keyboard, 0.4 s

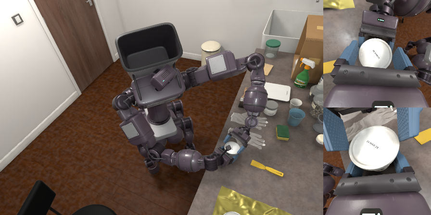R 259 1178 729, 73 38 56, 61 1 -79, 75. L 272 1123 738, -66 57 -50, -61 -2 79, 88. Camera 1205, -9 71 70, 99 12 0

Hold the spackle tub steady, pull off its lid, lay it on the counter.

R> f2 s1 x10 L> a1 r3 x10
